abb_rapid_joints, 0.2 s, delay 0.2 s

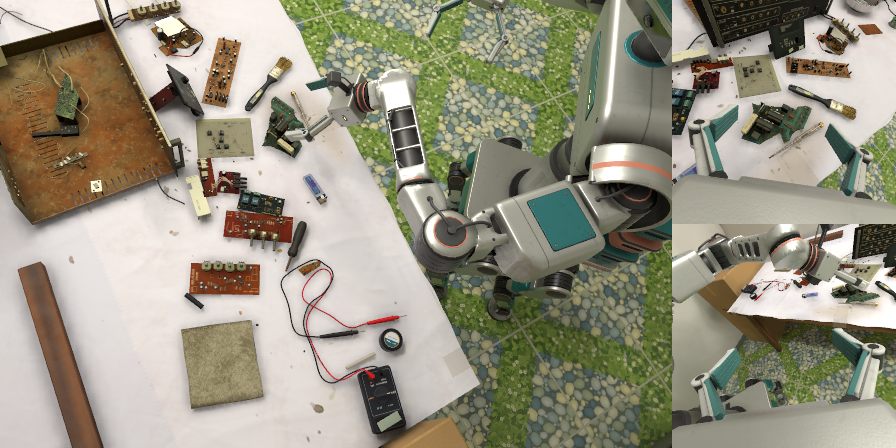R joints 62 34 -29 136 -124 90 -16, 468 -31 224, 15 85 -50, 94 -28 -18, 144. L joints 101 37 -89 103 -164 85 49, 768 181 90, 71 -1 -70, -1 -100 0, 139. Torso joints 161. Camera 667 922 1171, -5 -42 -91, -95 -27 18
T_ROB_R: MoveAbsJ [61.7,34.4,-29.3,136.2,-123.8,89.8,-15.7], vmax, fine, tool0;
T_ROB_R: g_MoveTo 143.9;
T_ROB_L: MoveAbsJ [100.5,36.5,-88.8,103.2,-163.8,85.4,49.1], vmax, fine, tool0;
T_ROB_L: g_MoveTo 139.0;
Set_torso [160.8];

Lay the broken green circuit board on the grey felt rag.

T_ROB_R: MoveAbsJ [61.4,34.4,-29.3,136.1,-123.8,89.7,-15.9], vmax, fine, tool0;
T_ROB_L: MoveAbsJ [100.4,35.3,-90.2,99.7,-162.6,81.9,49.8], vmax, fine, tool0;
